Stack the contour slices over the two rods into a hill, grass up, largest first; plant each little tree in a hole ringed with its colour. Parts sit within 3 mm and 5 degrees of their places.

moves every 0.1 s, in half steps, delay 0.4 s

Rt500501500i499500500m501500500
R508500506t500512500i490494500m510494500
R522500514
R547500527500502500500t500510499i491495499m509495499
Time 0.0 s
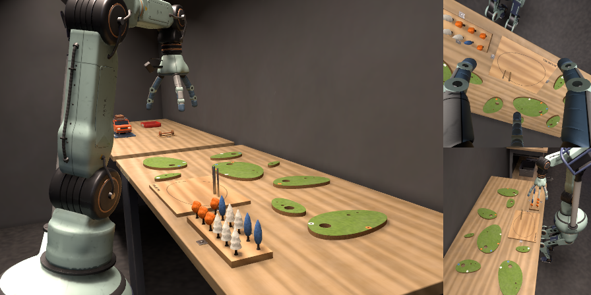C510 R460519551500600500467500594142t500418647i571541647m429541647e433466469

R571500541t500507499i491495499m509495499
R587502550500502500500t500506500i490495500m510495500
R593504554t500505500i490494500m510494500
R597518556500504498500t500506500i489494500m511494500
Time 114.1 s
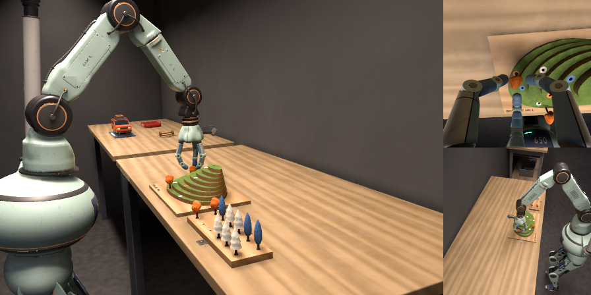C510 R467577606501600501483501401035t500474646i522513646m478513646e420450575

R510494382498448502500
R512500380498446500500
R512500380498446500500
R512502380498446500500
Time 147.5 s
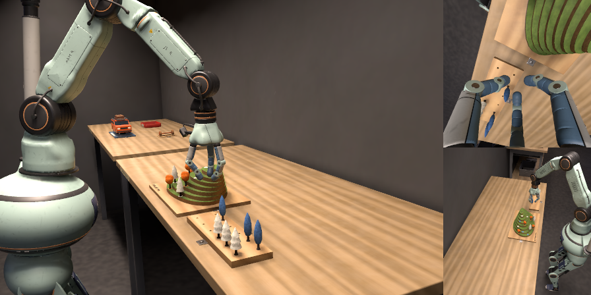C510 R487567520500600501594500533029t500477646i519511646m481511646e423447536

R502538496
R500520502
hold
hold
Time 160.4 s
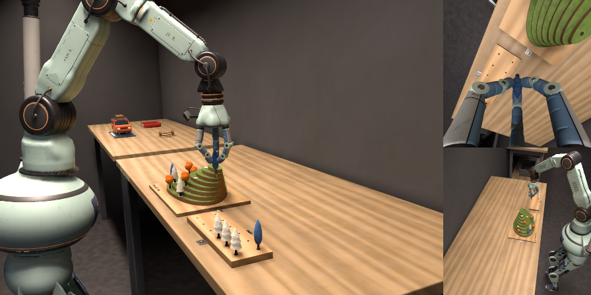C510 R490554524501600500589499545013t500485646i513508646m488507646e420445538

R460500611502498500500
R460500613502498502500
R460500613502498502500
R460500611502496500500
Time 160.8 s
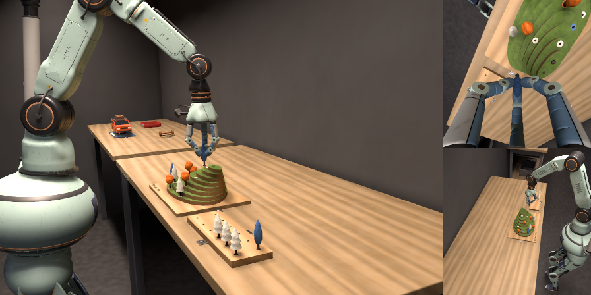C510 R481554549500600499589500546013t500485646i513508646m489507646e412440548

R460502611
R462508609
R468532597502498502500
R474554581
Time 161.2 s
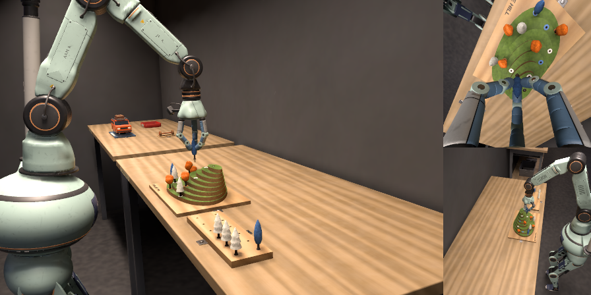C510 R471554574500600499588500547013t500485646i513508646m489507646e406438555

R483566552
R492566524
R498554508
R500536502
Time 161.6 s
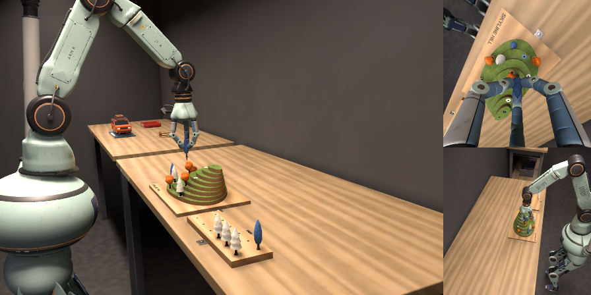C510 R462559596500600499587500549013t500485646i513508646m489507646e405438563

R500518500
hold
hold
R500506498
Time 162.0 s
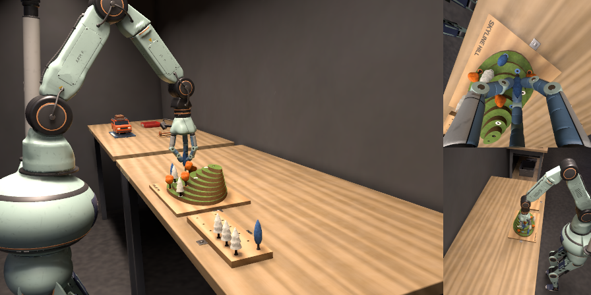C510 R461572601499600500587501549013t500485646i513508646m489507646e412444570

R502512498m511495494
R502514500
R500512502
hold
R500502500
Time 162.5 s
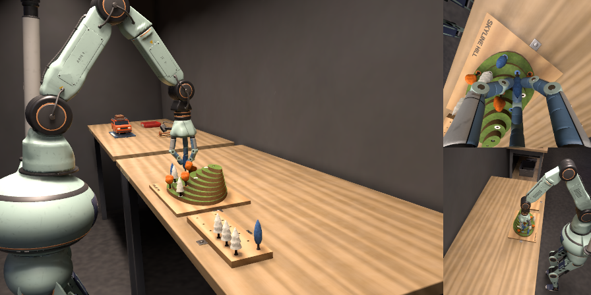C510 R461574601500600500587500549013t500485646i513508646m489507646e414445570

hold
hold
R500506500
R500512500t500507497i490494495m509496496
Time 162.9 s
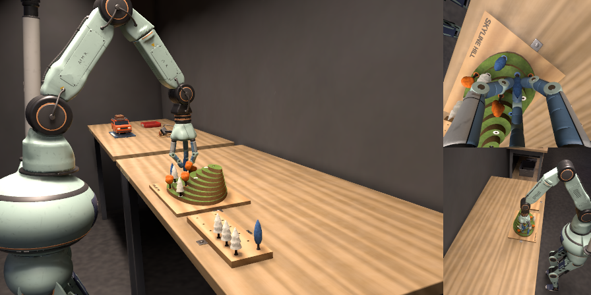C510 R461576601500600500587500549013t500486646i513508646m489507646e415446571

Rt500502499i497498499m503499499
Rt500499500i501501500m499501500
Rt500497500i503502500m497502500
Rt500495500i504502500m496502500
R500502500t500494500i505503500m494503500
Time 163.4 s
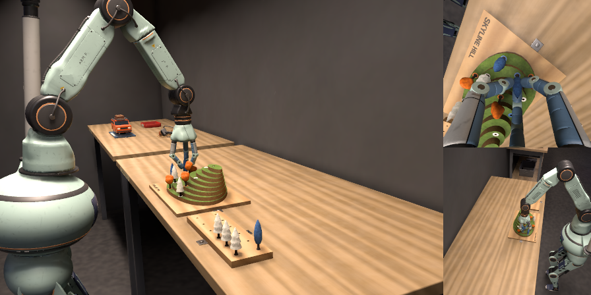C510 R461578601500600500587500549013t500485646i513508646m488507646e416447572

Ri503502500
Ri502501500
hold
hold
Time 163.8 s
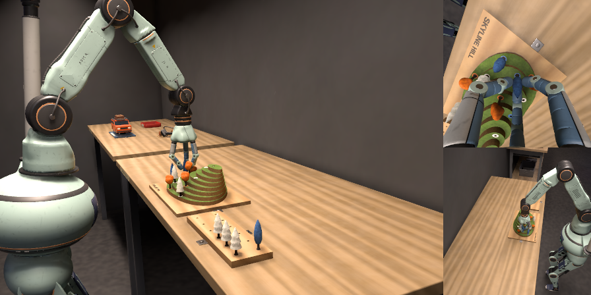C510 R461578601500600500587500549019t500482646i516510646m486509646e416447572

R500484500
R500466498
R500450494
R504442486
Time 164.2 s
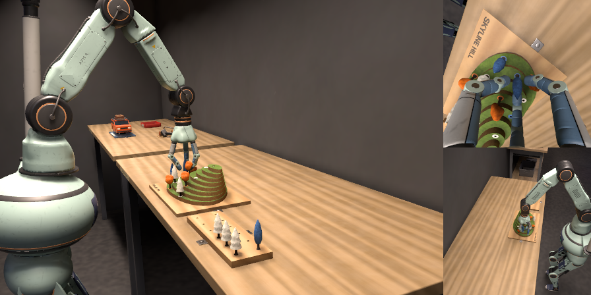C510 R461578601500600500587500549028t500478646i519511646m481511646e416447572

R511454458
R517472428
R522488404500502500500t500503499i496497498m505497498
R526498391t500499500i501500500m499500500
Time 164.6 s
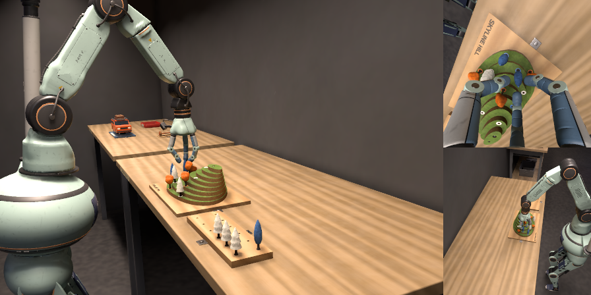C510 R461570600500600500587500549028t500478646i519511646m481511646e412444569

R528502383498502500500t500502500i497498499m503498499
R528500383498504500500t500499501i502501501m498501501
R528500383
R528500381498502500500
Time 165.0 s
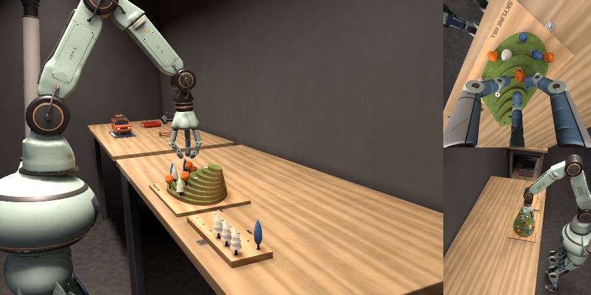C510 R465564583500600501588500548025t500479646i518510646m483510646e409440561

R528500383498502500500
R530502383
R530502383498502500500
R528500383498504500500
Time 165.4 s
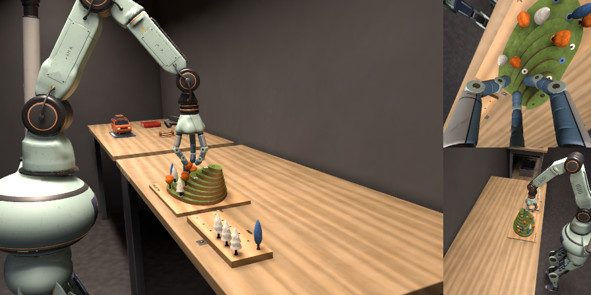C510 R472564557500600501589500547027t500478646i519511646m482510646e411440552

R528500381
R528502381498502498500
R530502381498502498500
R528502381498504500500
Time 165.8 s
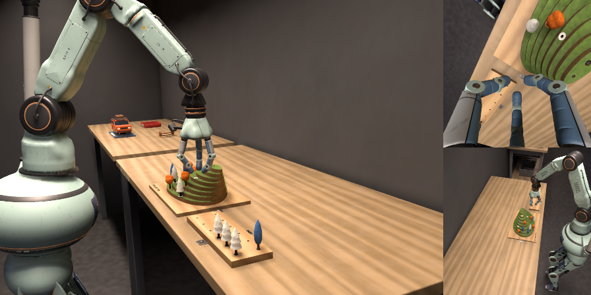C510 R478564531499600501589500545028t500478646i519511646m481510646e416442543

R528504385
R528508387
R524530400498502500500
R520554418
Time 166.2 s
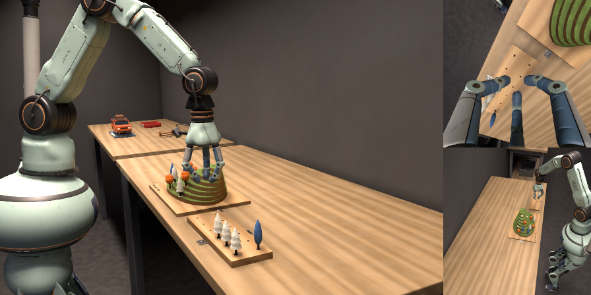C510 R485564505500600501590499543028t500478646i519511646m481511646e421447532

R513566448
R505566474
R502552492
R502536500
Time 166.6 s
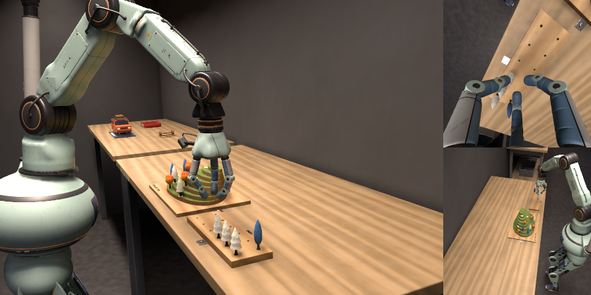C510 R491569482499600501591500542028t500478646i519511646m481511646e428456519

R500518502
hold
hold
hold
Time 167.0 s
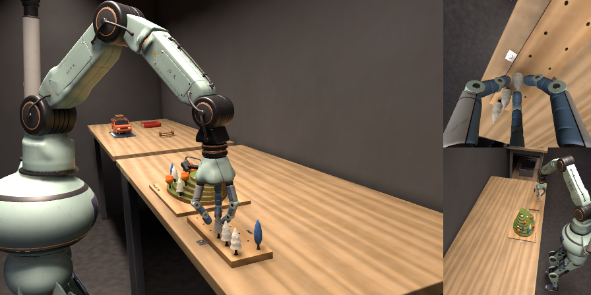C510 R492581476499600501591500542028t500478646i519511646m481511646e434465512

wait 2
R502500500t500501500i498499500m502499500
R504500500t500505499i494497498m506497498
Rt500510500i492495500m509495500
Rt500502499i498499499m503499499
Rt500505498i494496497m506497497
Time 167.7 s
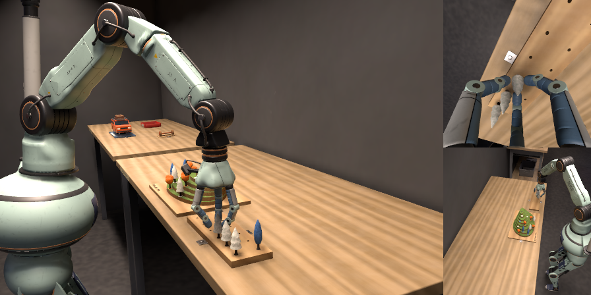C510 R492583477500600500591500542028t500478646i519511646m481511646e435466512

Rt500508495i489494493m511494493
Ri489494494
Rt500509496i489494494
Ri489494495m510494495
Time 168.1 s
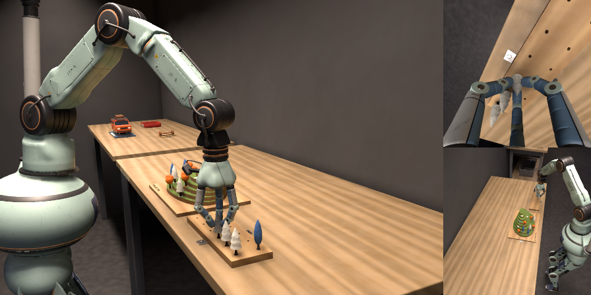C510 R493583477500600500591500542017t500484647i514508646m486508646e435466512

hold
hold
R500486500
R500466500
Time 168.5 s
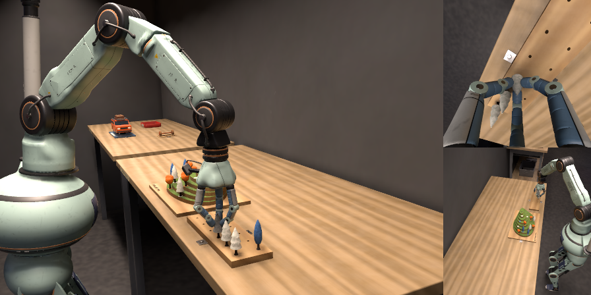C510 R493583477500600500591500542014t500485645i513508645m488507645e435466512

R500444504
R498428512500502500500
R497418538
R493418566
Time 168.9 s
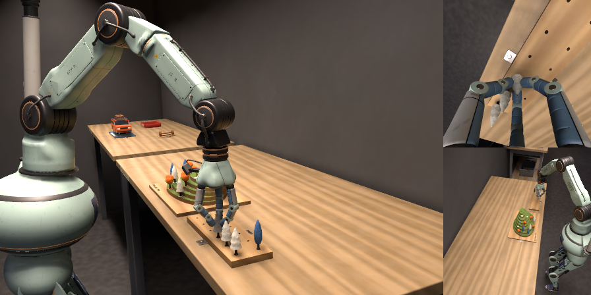C510 R493582477500600500591500542014t500485645i513508645m487507645e435465512

R490432590500502500500
R488450608
R486474614502502500500i490493494m511494494
R486492614502502502500
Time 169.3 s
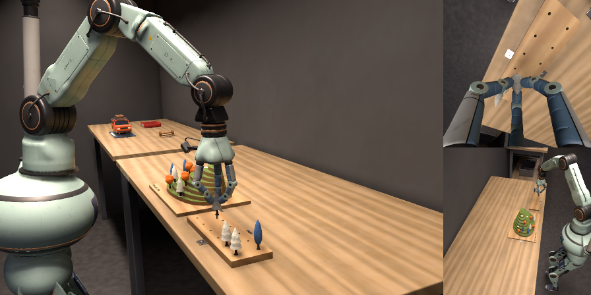C510 R492567481500600500591500541014t500485645i513508645m487507645e429457517

R486500614502502502500
R486500614502502500500
R486500614500504500500
R486500616
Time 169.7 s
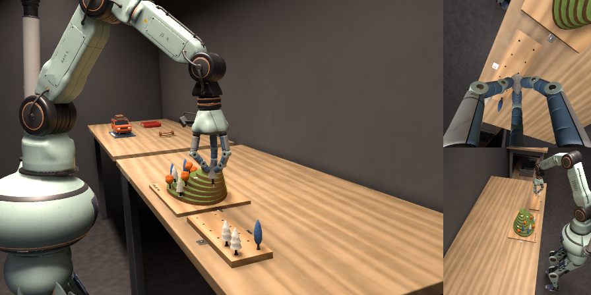C510 R489555503501600500592499540014t500485645i513508645m487507645e421446530

R486500614502502500500
R486500614502502500500
R486500616
R486500616502502500500
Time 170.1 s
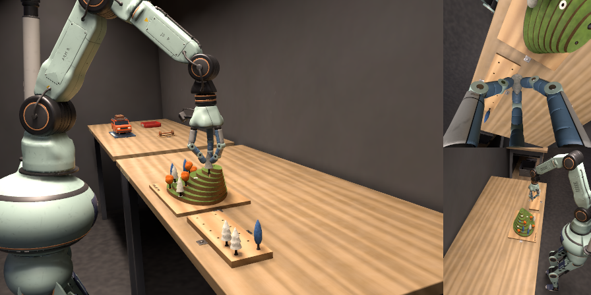C510 R486555528500600499593500538014t500485645i513508645m487507645e416442541

R486500614
R486504614502502500500
R488520612502502502500
R488538608502502502500
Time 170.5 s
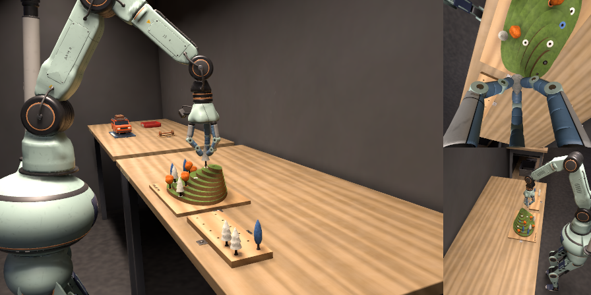C510 R482555554500600499593500536014t500485645i513508645m487507645e413440550

R490552594502502500500
R491558574
R495548544502502500500
R498532520
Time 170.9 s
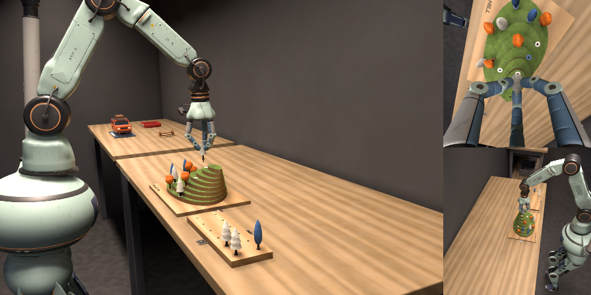C510 R479557579500600499594500535014t500485645i513508645m487507645e413442559

R500516506
hold
hold
hold
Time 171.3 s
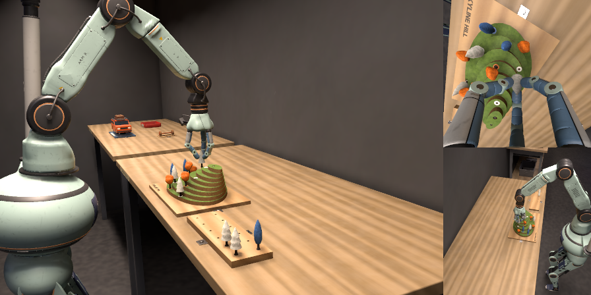C510 R476568596500600499594501533014t500485645i513508645m488507645e419447568

R500506500
R502512500
R502514500
R500512500t500508496i490492494
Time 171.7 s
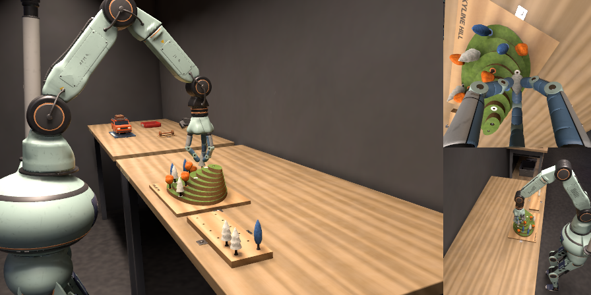C510 R476570596500600500594500533014t500485645i513508645m488507645e420448568

hold
R500502500
hold
hold
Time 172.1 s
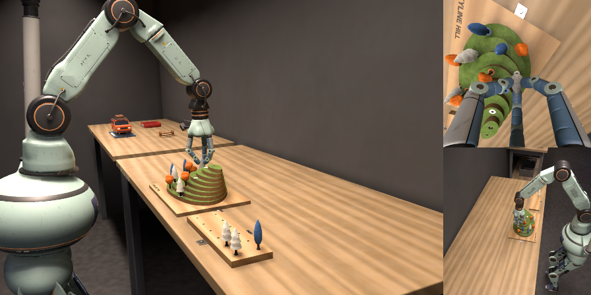C510 R477573596500600500594500533014t500485645i513508645m488507645e421449569

R500506500
R498512500t500506497i492495495m508496496
Rt500502499i497498499m503499499
R500502500t500499500i501501500m499501500
Rt500497500i503502500m497502500
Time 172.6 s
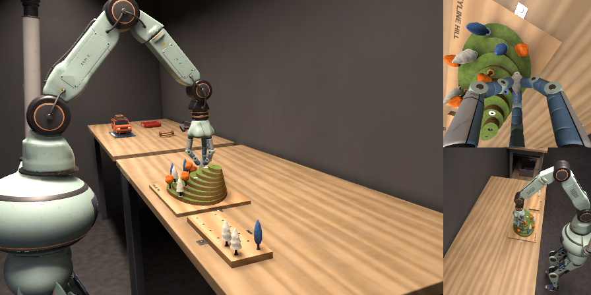C510 R477573596500600500594500533014t500484645i513507645m488507645e422450569

hold
hold
Rt500498500i502501500m498501500
Rt500498501i502501501m497502501
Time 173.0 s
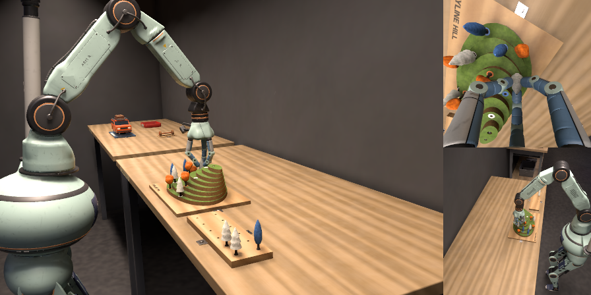C510 R476575596500600500594500533016t500483646i514508645m487507645e422450569

Rt500498501i502501501
Ri502501501
Rt500499500i501501501m498501501
R500498500
R500486500
R500470498
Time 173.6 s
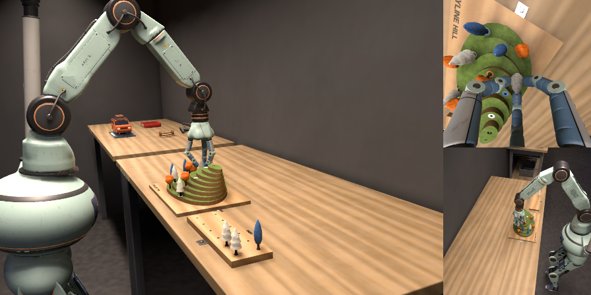C510 R476575596500600500594500533026t500479646i518510646m482510646e422450569

R502456490
R503452474
R509466444500498500500
R512486414
R516496394500498500500
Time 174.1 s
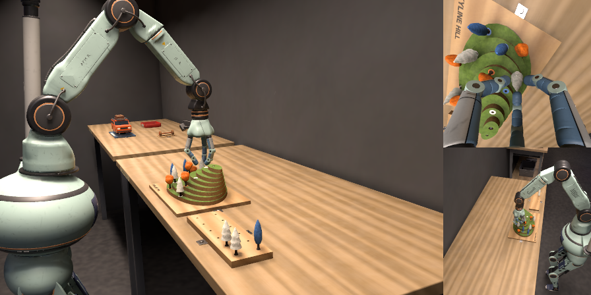C510 R476572596500600500594500533028t500478646i519511647m481511647e421449569

R518500382
R518500380498498500500
R518500380498498500500
R518500380498498500500
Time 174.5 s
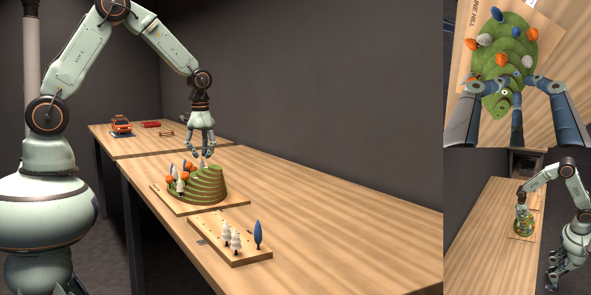C510 R478564585500600501594500534028t500478646i519511647m481511647e417445562

R518500380498498500500
R518500380498498500500
R518500382498498500500
R518500380498498500500
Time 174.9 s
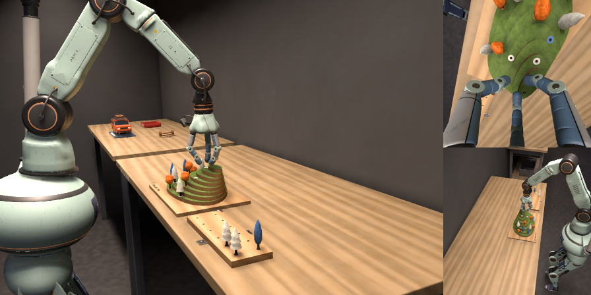C510 R483564558500600501593500536028t500478646i519511647m481511647e418444552

R518500380498498500500
R518502380498498500500
R518502380498498500500
R518500382498498500500
